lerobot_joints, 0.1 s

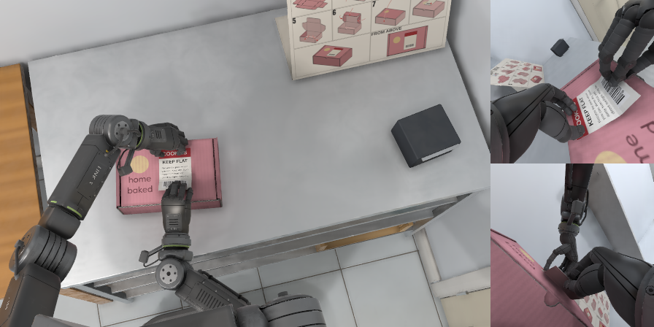R joints -9 4 -42 86 76 58 -78, 444 -61 107, 79 -24 -57, 57 -6 82, 0, tips 12 35 104, 17 43 106, 4 43 105, -10 40 101, -23 40 92. L joints 47 -1 -52 46 -110 63 113, 535 -66 94, 0 -2 -100, 2 100 -2, 27, tips 12 -20 104, 17 -59 105, 4 -59 105, -11 -59 102, -23 -61 92. Torso joints 872. Base. Camera 80 -141 1402, 28 -7 -96, -23 -97 0
{"right_j1.pos": -9.0, "right_j2.pos": 4.4, "right_j3.pos": -42.0, "right_j4.pos": 86.2, "right_j5.pos": 75.6, "right_j6.pos": 57.7, "right_j7.pos": -77.8, "right_grip.pos": 0, "right_thumb_x.pos": 12.4, "right_thumb_y.pos": 35.0, "right_thumb_z.pos": 103.7, "right_index_x.pos": 17.1, "right_index_y.pos": 42.7, "right_index_z.pos": 105.6, "right_middle_x.pos": 3.5, "right_middle_y.pos": 43.1, "right_middle_z.pos": 104.8, "right_ring_x.pos": -9.7, "right_ring_y.pos": 40.4, "right_ring_z.pos": 101.0, "right_little_x.pos": -23.0, "right_little_y.pos": 39.6, "right_little_z.pos": 91.7, "left_j1.pos": 46.7, "left_j2.pos": -0.6, "left_j3.pos": -51.7, "left_j4.pos": 46.3, "left_j5.pos": -110.3, "left_j6.pos": 62.7, "left_j7.pos": 113.1, "left_grip.pos": 33, "left_thumb_x.pos": 12.5, "left_thumb_y.pos": -19.9, "left_thumb_z.pos": 104.2, "left_index_x.pos": 17.3, "left_index_y.pos": -59.3, "left_index_z.pos": 104.9, "left_middle_x.pos": 3.6, "left_middle_y.pos": -58.9, "left_middle_z.pos": 105.3, "left_ring_x.pos": -10.7, "left_ring_y.pos": -59.4, "left_ring_z.pos": 102.4, "left_little_x.pos": -23.1, "left_little_y.pos": -61.3, "left_little_z.pos": 92.0, "t1.pos": 872.5, "forward.pos": 0.0, "left.pos": 0.0, "turn_left.pos": 0.0}

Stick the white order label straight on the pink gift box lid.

{"right_j1.pos": -8.9, "right_j2.pos": 4.3, "right_j3.pos": -41.9, "right_j4.pos": 86.2, "right_j5.pos": 75.7, "right_j6.pos": 57.7, "right_j7.pos": -77.8, "right_grip.pos": 0, "right_thumb_x.pos": 10.6, "right_thumb_y.pos": 51.7, "right_thumb_z.pos": 96.4, "right_index_x.pos": 16.3, "right_index_y.pos": 30.0, "right_index_z.pos": 100.7, "right_middle_x.pos": 3.7, "right_middle_y.pos": 38.2, "right_middle_z.pos": 102.2, "right_ring_x.pos": -9.3, "right_ring_y.pos": 37.8, "right_ring_z.pos": 99.6, "right_little_x.pos": -23.0, "right_little_y.pos": 39.6, "right_little_z.pos": 91.7, "left_j1.pos": 46.7, "left_j2.pos": -0.9, "left_j3.pos": -51.6, "left_j4.pos": 45.2, "left_j5.pos": -110.1, "left_j6.pos": 62.3, "left_j7.pos": 112.3, "left_grip.pos": 34, "left_thumb_x.pos": 12.4, "left_thumb_y.pos": -18.9, "left_thumb_z.pos": 105.1, "left_index_x.pos": 18.1, "left_index_y.pos": -60.1, "left_index_z.pos": 105.7, "left_middle_x.pos": 3.6, "left_middle_y.pos": -58.5, "left_middle_z.pos": 105.1, "left_ring_x.pos": -10.6, "left_ring_y.pos": -59.0, "left_ring_z.pos": 102.4, "left_little_x.pos": -23.1, "left_little_y.pos": -61.5, "left_little_z.pos": 92.0, "t1.pos": 872.3, "forward.pos": 0.0, "left.pos": -0.1, "turn_left.pos": 0.0}
